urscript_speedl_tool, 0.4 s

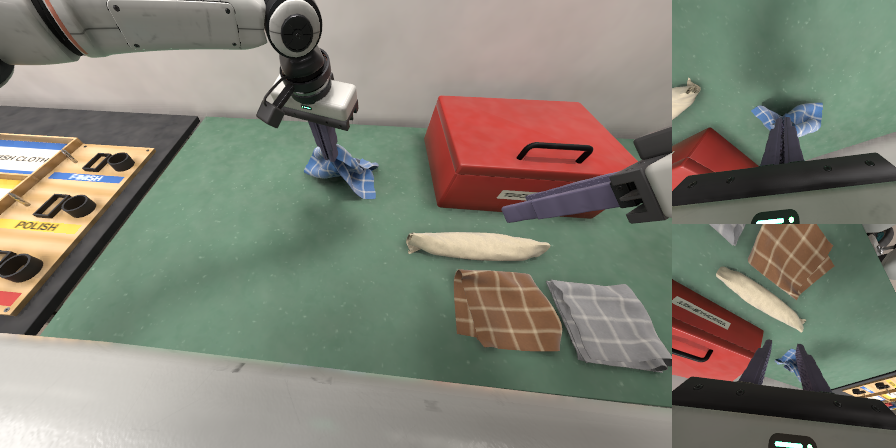R 279 265 221, -28 86 43, -89 -6 -46, 45. L -12 322 417, 15 94 29, -90 1 43, 3. Base. Head 6 54. Camera 1269, 0 81 58, 100 0 0

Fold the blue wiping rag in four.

speedl(in_tool([-0.042, 0.040, 0.010, -0.12, -0.31, -0.39]), a=5) # right
rq_move(166) # right
speedl(in_tool([0.014, -0.004, -0.102, 0.15, -0.08, 0.48]), a=5) # left
rq_move(245) # left
set_base([0.000, 0.000, 0.000])
set_head([0.00, 0.00])
